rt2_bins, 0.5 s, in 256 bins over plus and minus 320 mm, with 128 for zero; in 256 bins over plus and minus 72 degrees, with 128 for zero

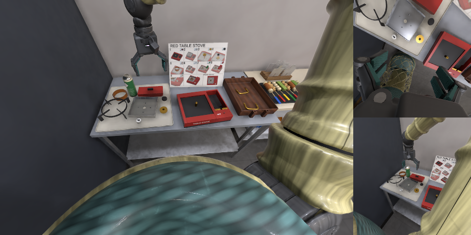R 634 -61 352, 0 0 -100, 0 -100 0, 112. Head -17 53. Camera 121 -23 654, 58 -18 -80, -30 -95 0

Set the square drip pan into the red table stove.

0 145 128 100 128 128 120 152 128 128
